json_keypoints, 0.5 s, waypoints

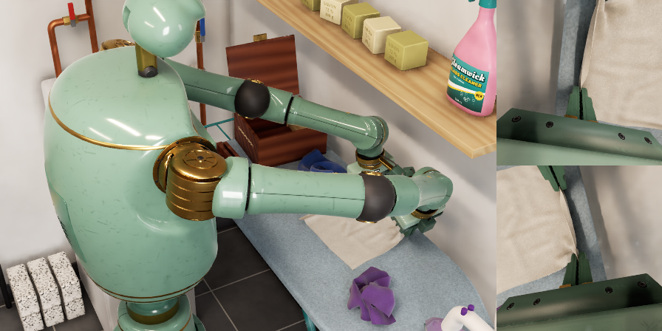R 603 -146 906, 13 39 -91, 99 2 15, 2. L 593 -3 904, 15 -1 -99, -99 -2 -15, 2. Base. Camera -268 -1173 2016, 33 75 -58, 91 -41 -1
{"right": {"points": [587.2, -192.1, 1015.2, 592.0, -145.9, 904.0, 613.6, -145.5, 907.3]}, "left": {"points": [575.1, -1.8, 1022.3, 582.4, -3.6, 902.0, 604.5, -3.2, 905.4]}, "base": [0.0, 0.0, 0.000]}

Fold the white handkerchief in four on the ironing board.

{"right": {"points": [589.3, -192.1, 1013.9, 593.0, -145.5, 902.9, 612.8, -145.1, 905.5]}, "left": {"points": [576.6, -1.6, 1020.0, 582.4, -3.5, 899.6, 605.1, -3.1, 902.9]}}
